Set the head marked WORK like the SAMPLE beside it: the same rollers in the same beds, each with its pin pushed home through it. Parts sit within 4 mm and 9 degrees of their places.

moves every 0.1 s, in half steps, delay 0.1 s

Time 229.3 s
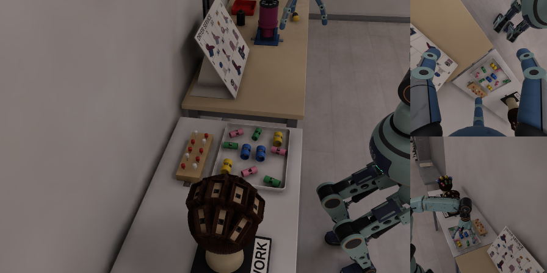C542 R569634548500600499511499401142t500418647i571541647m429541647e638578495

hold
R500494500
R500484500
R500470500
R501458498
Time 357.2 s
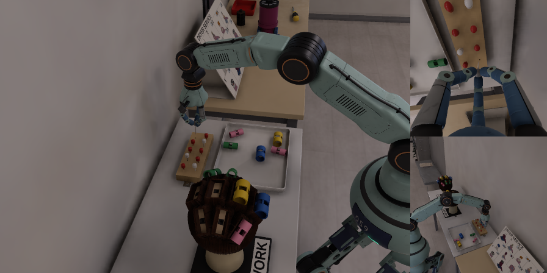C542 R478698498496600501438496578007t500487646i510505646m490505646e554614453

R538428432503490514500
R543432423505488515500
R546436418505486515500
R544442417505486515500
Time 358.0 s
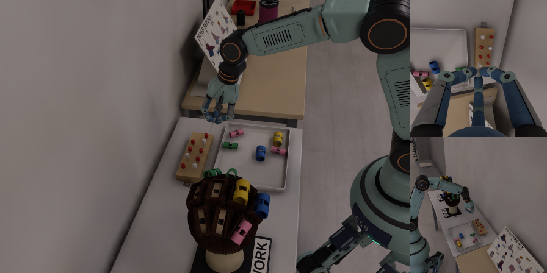C542 R497671463469595508427472562007t500487646i510505646m490505646e591581423

R548460410508486517500
R550462408508484517500
R550464408511484516500
R550466408511486516500
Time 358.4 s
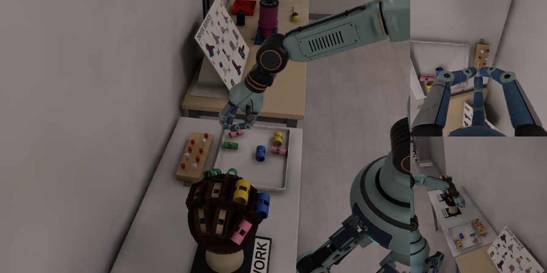C542 R509662440454588512426455549007t500487646i510505646m490505646e615576414

R550468408510486518500
R546474413509488515500
R542478418510488514500
R537480424509490512500
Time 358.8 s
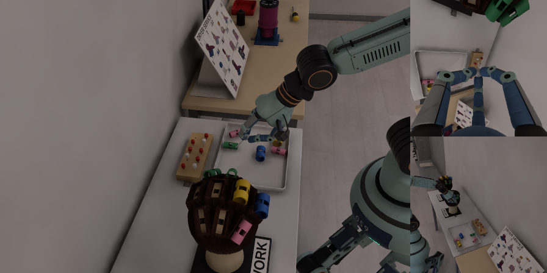C542 R517656423444581514428443539007t500487646i510505646m490505646e635576418

R534484429507492511500
R536486430507492511500
R535488432508492510500
R535490425510492511500
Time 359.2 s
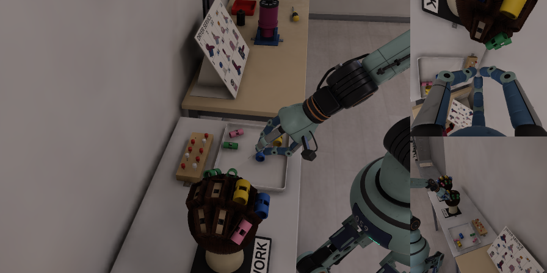C542 R525652408436575515431435531007t500487646i510505646m490505646e642577430

R537492417510492514500
R537492413509492512500
R537496410510492511500
R532502414510492511500
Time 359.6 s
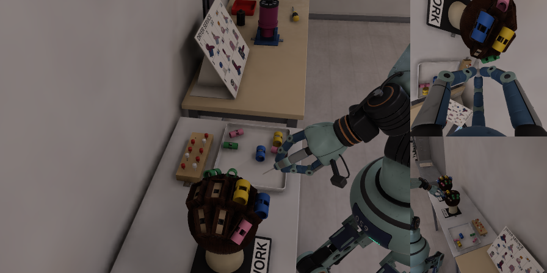C542 R533651389428567517436426520007t500487646i510505646m490505646e630577442

R523506425506494509500
R512512442506496506500
R501518461504496505500
R492518479502496504500
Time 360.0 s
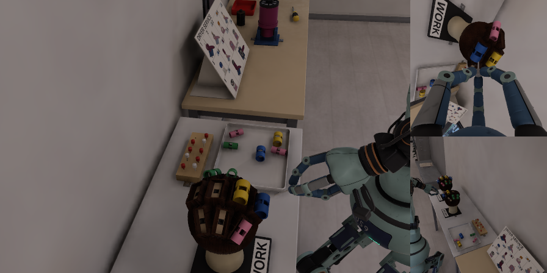C542 R536653375423562518440421514007t500487646i510505646m490505646e619576436

R488514493502498501500
R490510501
R494504501
hold
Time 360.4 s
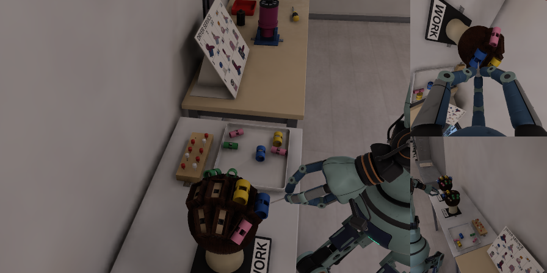C542 R534655375423561518440421513007t500487646i510505646m490505646e618576433

hold
hold
Rm519488487
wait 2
R496504500502502501500
R488506500
R483510501503502499500
